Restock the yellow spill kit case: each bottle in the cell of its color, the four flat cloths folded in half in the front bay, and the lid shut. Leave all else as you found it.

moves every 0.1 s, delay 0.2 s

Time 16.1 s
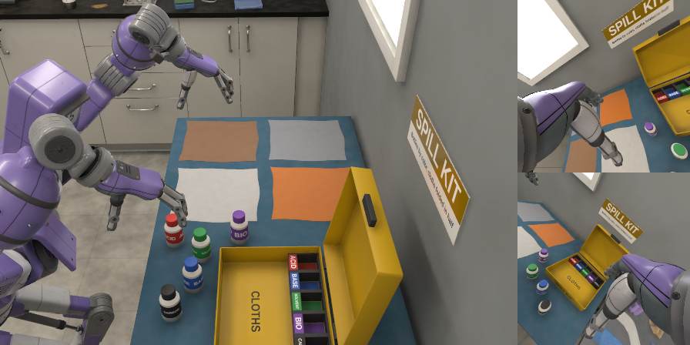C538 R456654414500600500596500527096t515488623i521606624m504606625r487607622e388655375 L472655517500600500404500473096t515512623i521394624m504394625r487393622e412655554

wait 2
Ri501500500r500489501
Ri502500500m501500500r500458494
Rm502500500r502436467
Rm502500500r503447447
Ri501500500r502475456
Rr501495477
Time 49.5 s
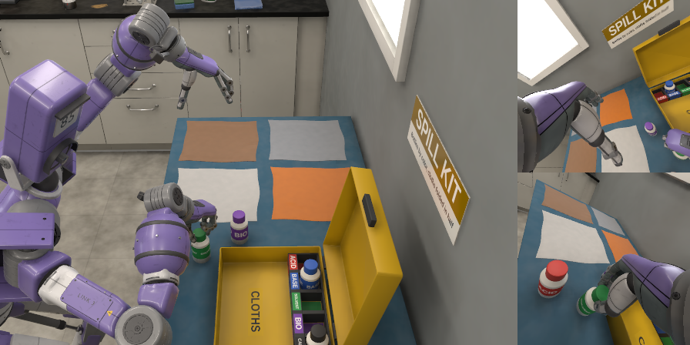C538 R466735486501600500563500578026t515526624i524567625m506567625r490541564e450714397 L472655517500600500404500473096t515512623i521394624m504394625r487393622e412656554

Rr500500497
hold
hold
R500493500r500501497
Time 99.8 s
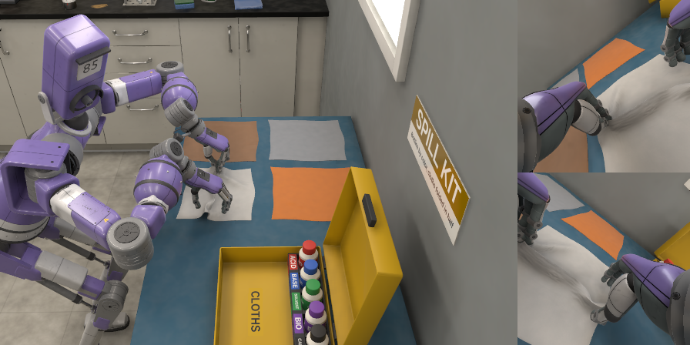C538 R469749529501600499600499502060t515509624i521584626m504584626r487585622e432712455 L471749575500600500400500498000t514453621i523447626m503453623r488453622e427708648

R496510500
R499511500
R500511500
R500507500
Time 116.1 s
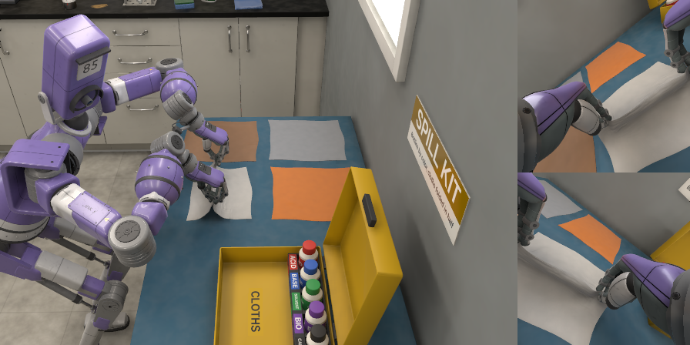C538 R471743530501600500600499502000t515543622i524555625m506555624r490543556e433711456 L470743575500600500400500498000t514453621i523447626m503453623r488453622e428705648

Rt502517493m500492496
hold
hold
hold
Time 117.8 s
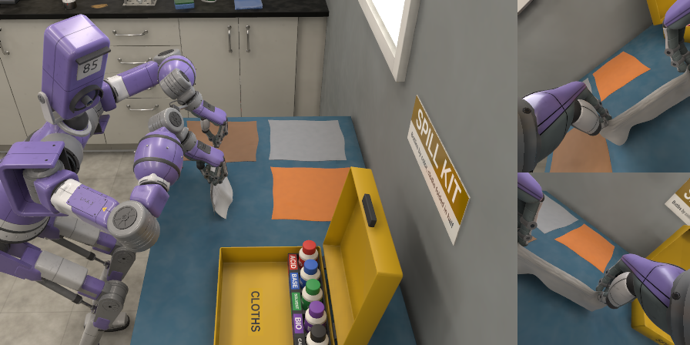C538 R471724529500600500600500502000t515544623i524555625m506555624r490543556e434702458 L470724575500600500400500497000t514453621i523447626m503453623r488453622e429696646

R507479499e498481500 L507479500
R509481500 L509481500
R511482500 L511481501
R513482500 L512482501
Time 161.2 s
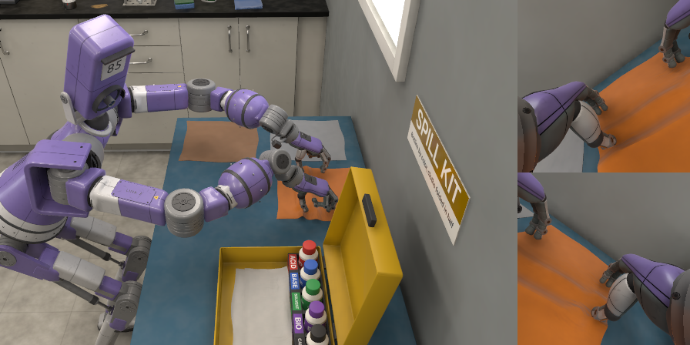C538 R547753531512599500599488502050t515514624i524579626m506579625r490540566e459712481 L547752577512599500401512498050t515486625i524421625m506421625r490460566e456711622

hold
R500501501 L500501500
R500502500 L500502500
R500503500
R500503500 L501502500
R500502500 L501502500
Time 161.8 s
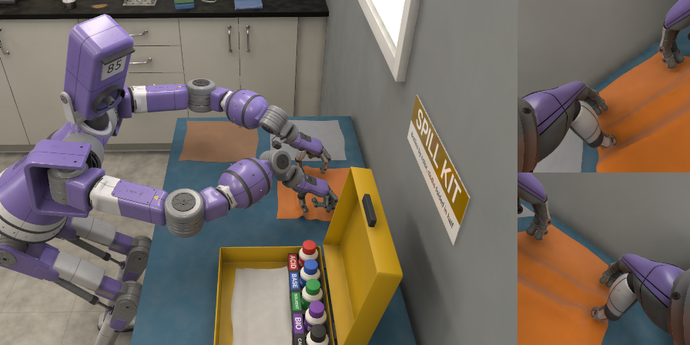C538 R547753531512599500599488502050t515514624i524579626m506579625r490540566e459713481 L547753577512599500401512498050t515486625i524421625m506421625r490460566e456711622

R500503500 L500503500
hold
R502503500 L501503501
R504503500 L504503501
R505502500 L505502501
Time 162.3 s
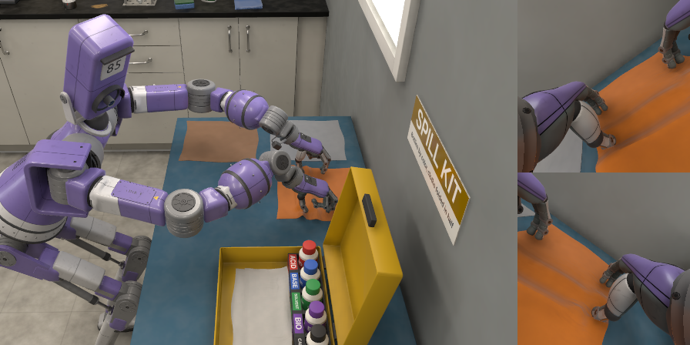C538 R547753531512599500599488502050t515515624i524579625m506579625r490540566e459713481 L547753577512599500401512498050t515486625i524421625m506421625r490460566e456711621

R506502500t500501501 L506502500t500498499
R506502500 L506502500
R507502500t500505500 L507502500t500495499
R507502500t500507500 L507501500
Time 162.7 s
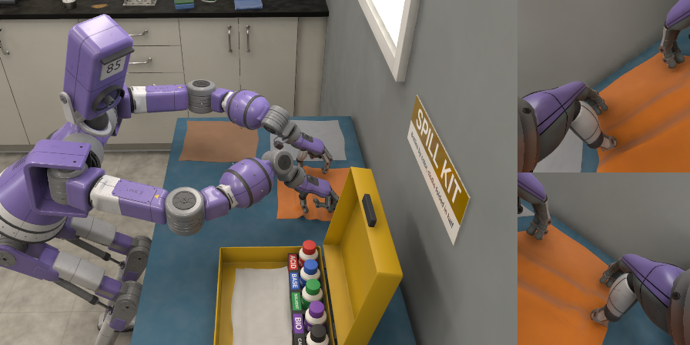C538 R548753532512599500599488502055t515509625i524579626m506579625r490540566e460713483 L549753577512599500401512498052t515488624i524421625m506421625r490460566e457711620

R507502499t501509500 L507501500t500496500
R506502500t501509500 L506501500t500496500
R506501500t501509500 L506501500
R507501500t501509499 L506501500
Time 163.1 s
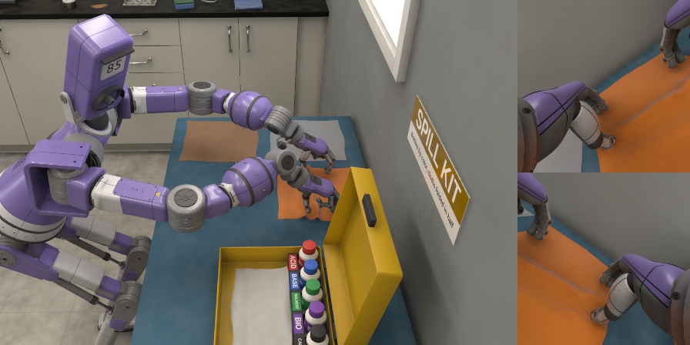C538 R550753532511599500599489502054t515511625i524579626m506579625r490540566e460712485 L551753577512599500401512498050t515486624i524421625m506421625r490460566e457711618

R507501499 L506501500t501497501
R506501500 L505501500
R505501501 L506502500
R506501501t499500500 L506502501
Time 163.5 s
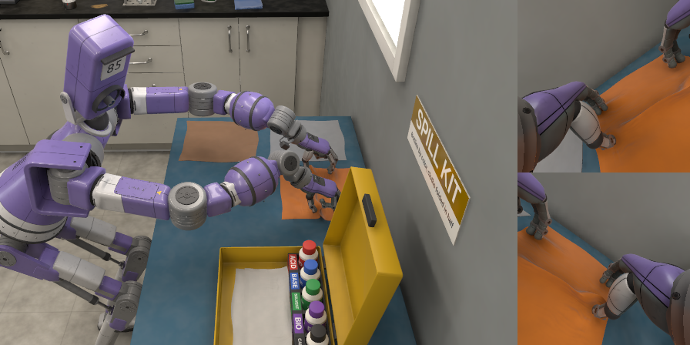C538 R553753531512599500599488502046t516519624i524579626m506579625r490540566e461712487 L553753577512599500401512498050t515486624i524421625m506421625r490460566e458710615

R506501500t499499500 L506502501
R505502500t499498500 L505502500
Rt499498500 Lt500495499
Rt500498500
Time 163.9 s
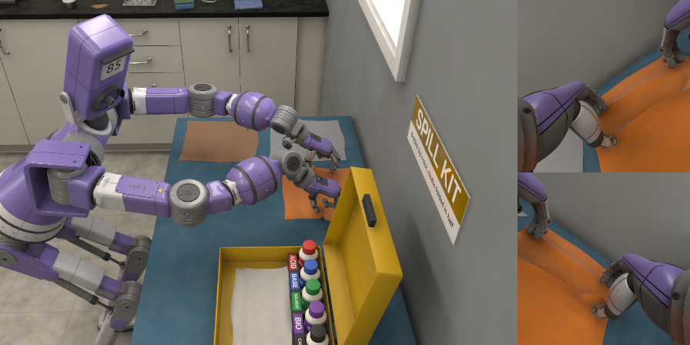C538 R555754532512599500599488502047t515518624i524579626m506579625r490540566e461712490 L555753577512599500401512498051t515487625i524421625m506421625r490460566e458710613

R501502499 Lt500496499
hold
Rt500498501 L501500501
R500502500499500501500 L502497501
R500501500 L502494501t500504500i500495500m500494500
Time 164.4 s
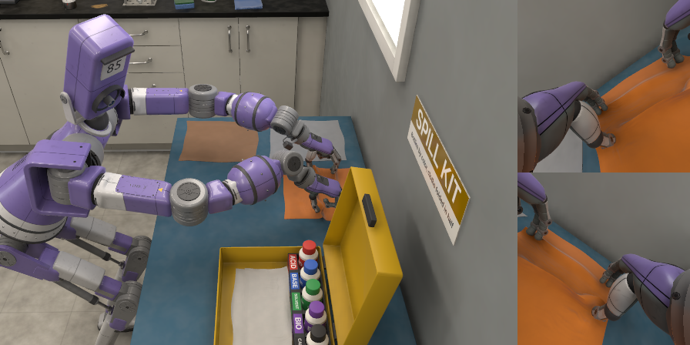C538 R555753532512599501599488502049t515516624i524579625m506579625r490540566e461712490 L555753577512599500401512498048t515484624i524421625m506421625r490460566e459710612

R500501499500500502500 L501493499t500513501i500489501m500489501
R501501499500500502500t499497500 L501494500500500501500t500519500i500484500m500484500
L502494500t500517500i500487500m500486500
R500500500500500501500 L503495500500500501500
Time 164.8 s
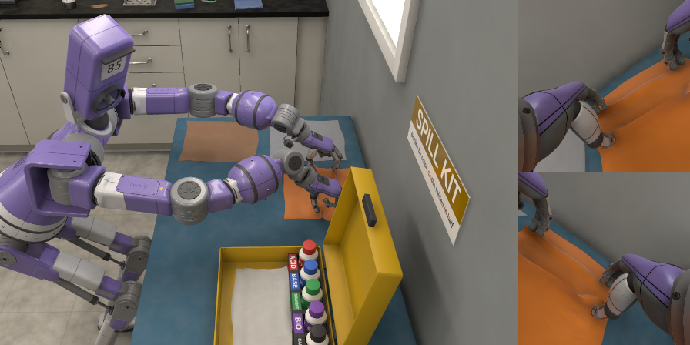C538 R555753532510599500599490502049t515516625i524579626m506579625r490540566e462711491 L556752577512599500401512498056t515487624i524416625m506416625r490460566e459709612

R500499499500500502500 L503497499500500502500
L504498500500500502500m500499500
R501499501500500501500t500500499 L505499501500500502500
R501499501500500501500t500501500 L506499500500500502500
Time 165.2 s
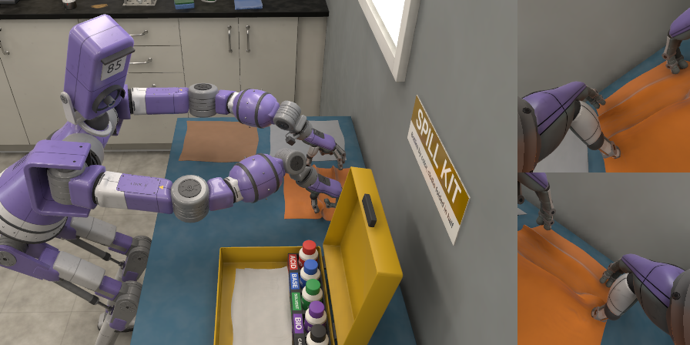C538 R555753531508600500600492502051t515513625i524579625m506579625r490540566e462711493 L557750577510600500401510498086t515504624i524403625m506402625r490460566e459708609

R501499500500500502500 L506499500501500503500
L504500500
L502500500
hold
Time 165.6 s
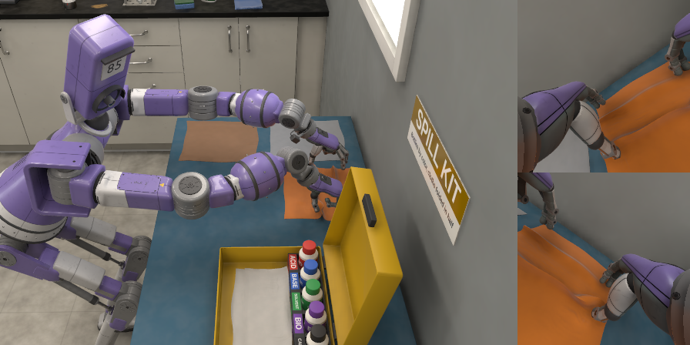C538 R556753532506600500600494502051t515514624i524579626m506579625r490540566e462710495 L559749577506600500400506498086t515504624i524403625m506402625r490460566e460706600

hold
R500500500
L500501500
R500500500500500501500 L500503500500500501500
L500505500
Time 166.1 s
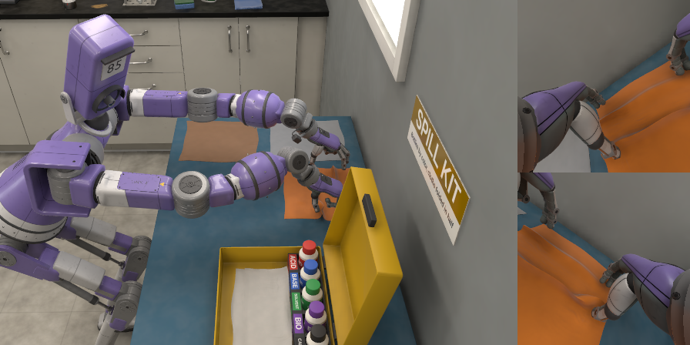C538 R556753531505600500600495502050t515514625i524579626m506579625r490540566e462710495 L559749577506600501400506498086t515504624i524403625m506402625r490460566e460705597

R500500500500500501500 L500505499499500501500
R500501501 L500505499
R500501501500500501500 L500505500500500501500e499499480
L500505500e499498478
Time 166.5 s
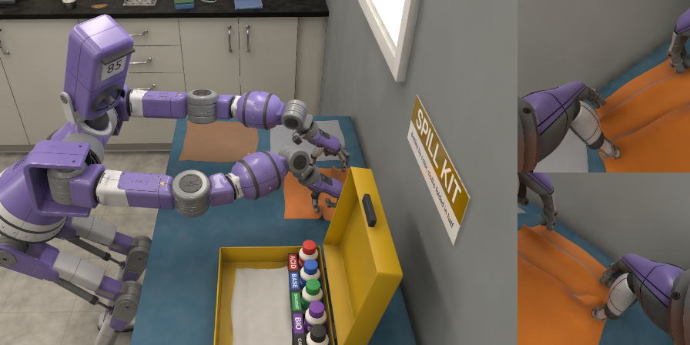C538 R556753531504600500600496502050t515514625i524579626m506579625r490540566e462710496 L559751577504600500400504498086t515504624i524403625m506402625r490460566e460705595

R500500500500500501500 L497509499500500502500e498499485
L499505501e500500494
L499502500e501501497
Le501501499
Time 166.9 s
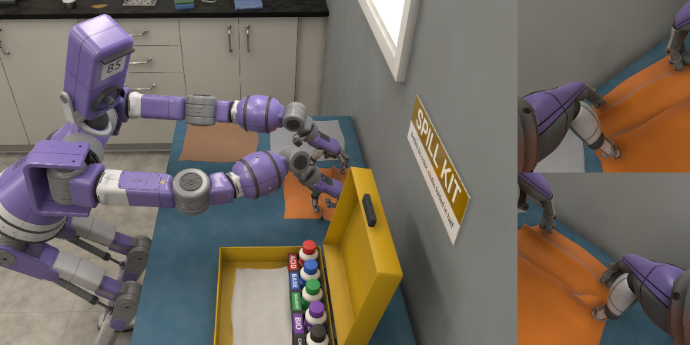C538 R555753532503600500600497502050t515514625i524579626m506579625r490540566e462709498 L559754577503600500400503498086t515504624i524403625m506402625r490460566e459705589

hold
hold
L500500500500500500500
hold
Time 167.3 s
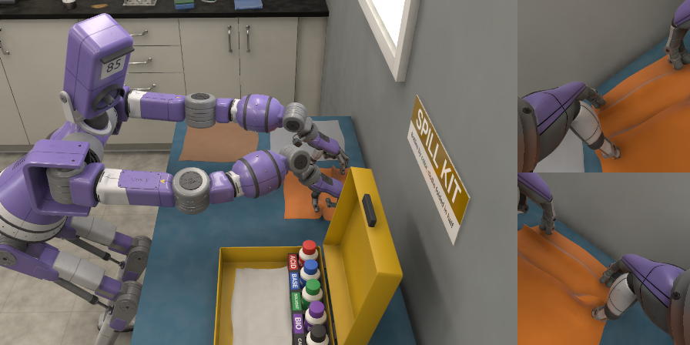C538 R556753532503600500600497502050t515514625i524579626m506579625r490540566e462709498 L559754577503600500400503498086t515504624i524403625m506402625r490460566e459705588

R500501500 L500500500
L500501500
R500502500
L500501500
R500501500 L500501500
R500501500 L500502500
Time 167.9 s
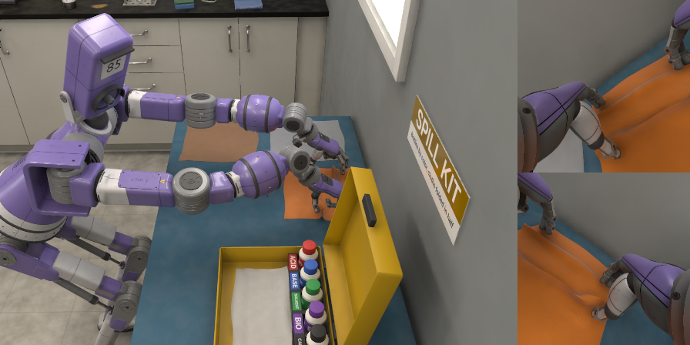C538 R556754532503600500600497502050t515514625i524579626m506579625r490540566e462709498 L559754577503600500400503498086t515504624i524403625m506402625r490460566e459705588

R500502500
Lt500497500i500501500m500501500
R500502500t501500500 L499501500t500490501i499505500m500505500r500500499
L498502500t500495500i500505500r499500500
